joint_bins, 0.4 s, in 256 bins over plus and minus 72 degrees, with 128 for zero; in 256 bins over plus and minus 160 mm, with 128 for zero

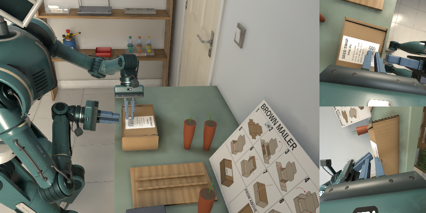R joints 26 18 -87 126 126 99 -16, 369 -16 940, 99 -1 -17, -17 0 -99, 14. L joints 52 18 -51 105 67 -96 158, 422 -13 947, 0 -43 -90, -100 0 0, 10. Torso joints 398. Base. Camera 381 -936 1609, 14 82 -55, 99 -14 5

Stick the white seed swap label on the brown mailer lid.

120 116 146 137 133 128 102 137 124 145 142 139 139 127 125 122 127 128 128 128
